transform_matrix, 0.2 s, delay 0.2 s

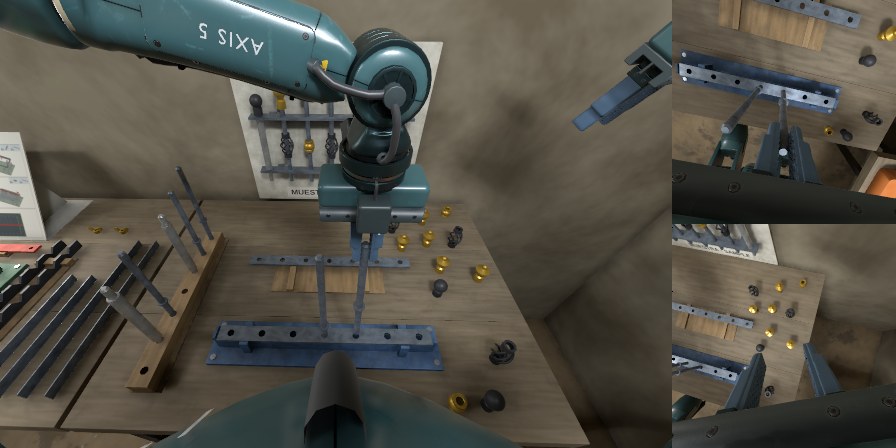R 491 -377 419, 38 18 -91, 42 -91 0, 44. L 344 -39 297, 0 -1 -100, -3 -100 1, 11. Base. Head 0 43. Camera 112 0 564, 73 0 -69, 0 -100 0
right matrix: 0.827 0.418 0.375 0.491 0.380 -0.908 0.175 -0.377 0.414 -0.002 -0.910 0.419; gripper: 0.044
left matrix: 1.000 -0.028 0.004 0.344 -0.028 -1.000 -0.006 -0.039 0.004 0.006 -1.000 0.297; gripper: 0.011
base: 0.000 0.000 0.000
head: -0.002 0.755

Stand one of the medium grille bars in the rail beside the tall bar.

right matrix: 0.827 0.418 0.375 0.491 0.380 -0.908 0.175 -0.377 0.414 -0.003 -0.910 0.419
left matrix: 1.000 -0.029 0.004 0.342 -0.028 -1.000 -0.006 -0.039 0.004 0.006 -1.000 0.294; gripper: 0.000
